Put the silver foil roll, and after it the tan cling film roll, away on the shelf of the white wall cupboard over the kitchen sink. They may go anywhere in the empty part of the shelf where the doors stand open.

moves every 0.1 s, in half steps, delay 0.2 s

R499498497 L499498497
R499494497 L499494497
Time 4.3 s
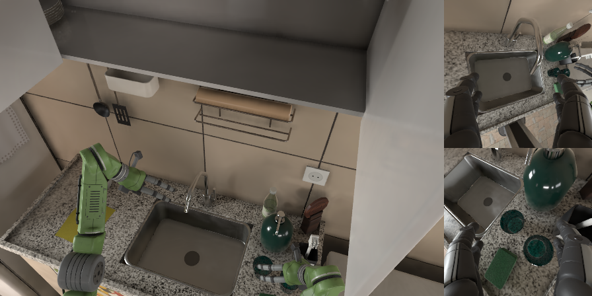C546 R546763364467580551592516536126t518426647i518574647m482574647r482426647e530761285 L437717408550585519581463455126t518574647i518426647m482426647r482574647e401711335

R499482497e501484503 L499484497e501486503
R499468497e501468503 L498468495e501470503
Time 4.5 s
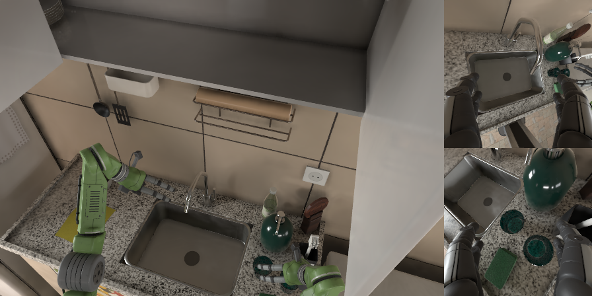C546 R547762364467580551592516536126t518426647i518574647m482574647r482426647e530761285 L437717409550585519581463455126t518574647i518426647m482426647r482574647e401710335

R499452497e501456503 L498452495e501456503
R498446495e503452503 L498446495e500450504
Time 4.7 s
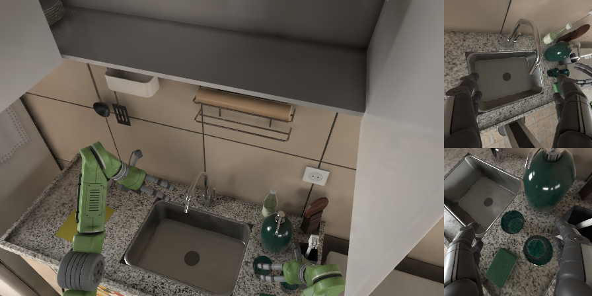C546 R547759364467580551592516536126t518426647i518574647m482574647r482426647e530758285 L438714409550585519581463455126t518574647i518426647m482426647r482574647e401707335

R498446495e501450503 L499448497e502450505
R499450497e501452503 L499452497e500452504
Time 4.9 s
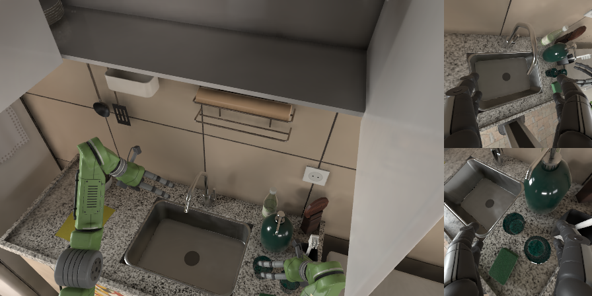C546 R546754364466579551592516536126t518426647i518574647m482574647r482426647e530753285 L437709408550585519581463455126t518574647i518426647m482426647r482574647e401702335

R499454497e501454503 L499454497e501456503
R499456497e501456503 L499456497e501458503
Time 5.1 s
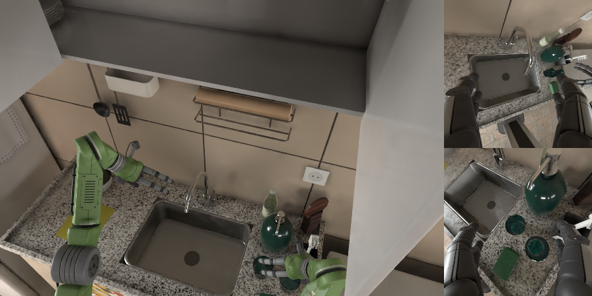C546 R546749364467579551592516536126t518426647i518574647m482574647r482426647e530748285 L437704408550585519581463455126t518574647i518426647m482426647r482574647e401697335

R499456497e501456503 L499456497e501458503
R499456497e501456503 L498456495e501458503
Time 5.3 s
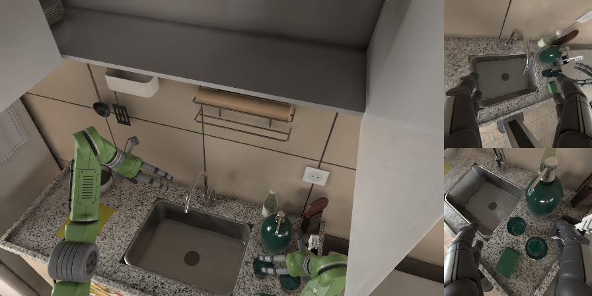C546 R546744364467580551592516536126t518426647i518574647m482574647r482426647e530743285 L437699409550585519581463455126t518574647i518426647m482426647r482574647e401693335

R499456497e501456503 L498456495e501458503
R499456497e499458502 L497458497e500458504
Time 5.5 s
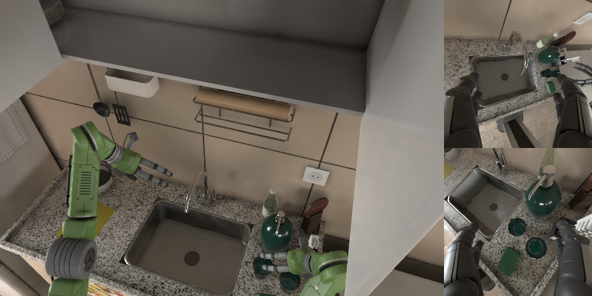C546 R547740364467580550592516536126t518426647i518574647m482574647r482426647e530739285 L438695408550585519581463455126t518574647i518426647m482426647r482574647e401688335

R499464497e499462502 L499464497e500464504
R499476497e498474499 L499476497e501476503
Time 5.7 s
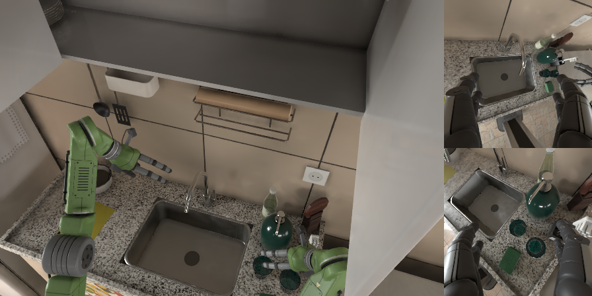C546 R547736364467580551592516536126t518426647i518574647m482574647r482426647e530734285 L437690408550585519581463455126t518574647i518426647m482426647r482574647e401684335

hold
hold
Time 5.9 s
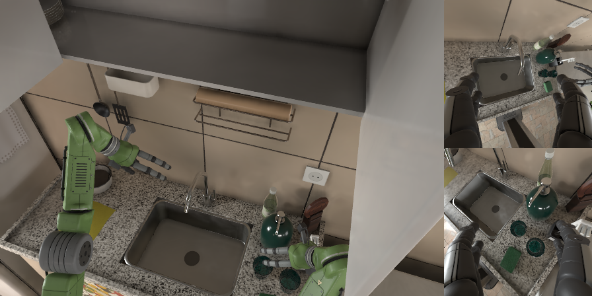C546 R547733364467580551592516536126t518426647i518574647m482574647r482426647e530731285 L437688408550585519581463455126t518574647i518426647m482426647r482574647e401681335

R499498497
hold
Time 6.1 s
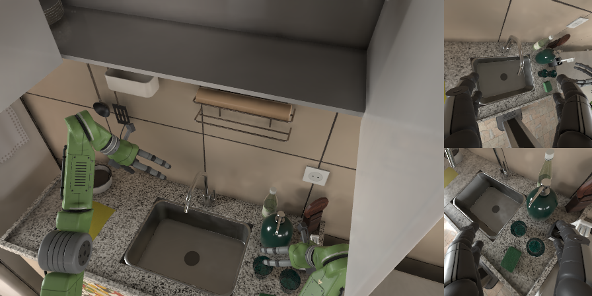C546 R547733364467580551592516536126t518426647i518574647m482574647r482426647e530731285 L437688408550585519581463455126t518574647i518426647m482426647r482574647e401681334

hold
Rt500504502i500498501m500498501r500502501
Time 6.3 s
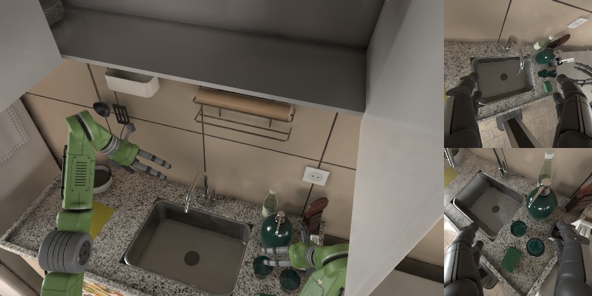C546 R547733364467580550592516536126t518426647i518574647m482574647r482426647e530731285 L438688409550585519581463455126t518574647i518426647m482426647r482574647e401681334

Rt500530509i500488505m500488505r500512505
Rt500563508i500466510m500466510r500534510
Rt500588494i500443508m500443508r500557508
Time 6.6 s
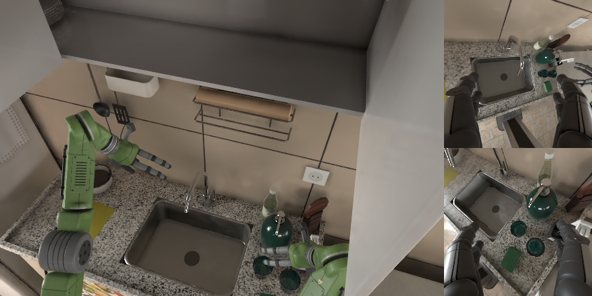C546 R547733364467580551592516536126t518429648i518573647m482573647r482427647e530731285 L437688408550585519581463455126t518574647i518426647m482426647r482574647e401681334

Rt500583476i500446504m500446504r500554504
Rt500552477i500464499m500464499r500536499
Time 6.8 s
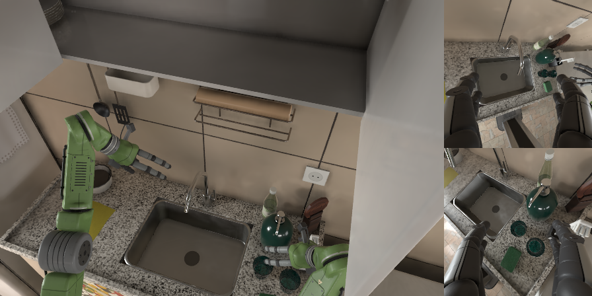C546 R547733364467580551592516536069t518470657i518555654m482555654r482445654e530731285 L437688408550585519581463455126t518574647i518426647m482426647r482574647e401681334

Rt500523486i500483498
Rt499518488i500491499m500498499r500502499
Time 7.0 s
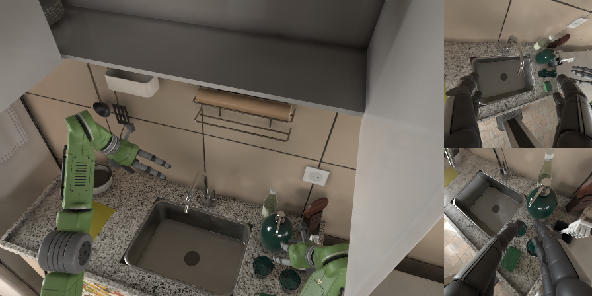C546 R547733364467580551592516536000t518519646i518528658m482519657r482481657e530731285 L437688409550585519581463455126t518574647i518426647m482426647r482574647e401681334

Rt497508494i500477492m500495494r500505494
Rt490493501i500475477m500496480r500504480
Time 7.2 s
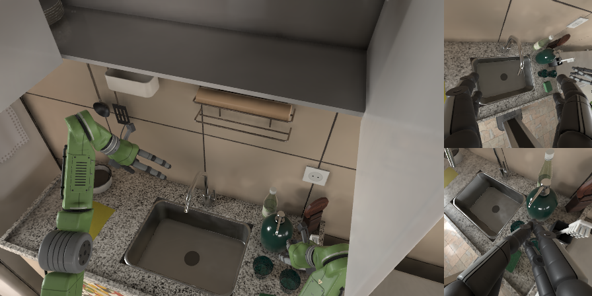C546 R547733364467580551592516536000t518521645i518530658m482510655r482490655e530731285 L437688409550585519581463455126t518574647i518426647m482426647r482574647e401681334

Rt485481502i500478459m500496461r500504461
Rt485479501i500483457m500503462r500497462
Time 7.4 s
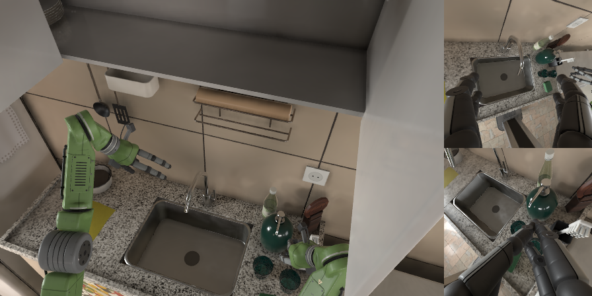C546 R547733364467580551592516536000t517521645i518529656m482507652r482493652e530731285 L437688408550585519581463455126t518574647i518426647m482426647r482574647e401681334

Rt493486501i500490467m500505472r500495472
Rt496492500i500503487
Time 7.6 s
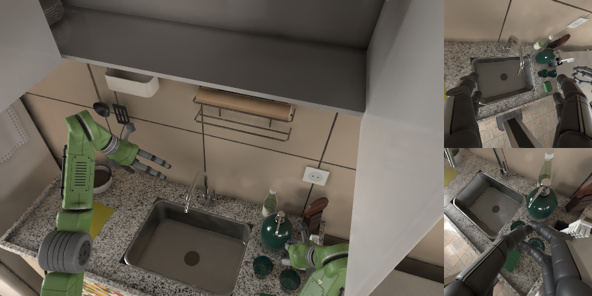C546 R547733364467580551592516536000t505510646i518513633m482506630r482494630e530731285 L437688408550585519581463455126t518574647i518426647m482426647r482574647e401681334

Ri500504495m500503495r500497495
Rt499498500m500501498r500499498
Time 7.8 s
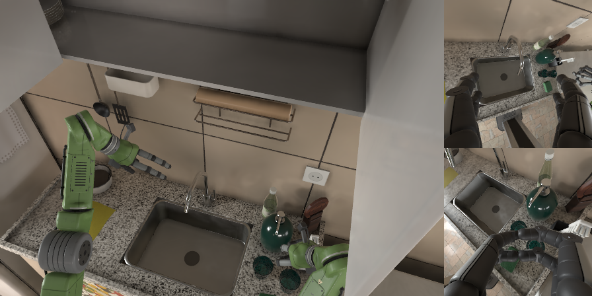C546 R547733364467580551592516536000t501501646i518509612m482509612r482491612e530731285 L437688408550585519581463455126t518574647i518426647m482426647r482574647e401681334

Rt500498501i500501498 Lt500495502i500503501m500503501r500497501
Rt500501500i500500499 Lt500469509i500516506m500516506r500484506
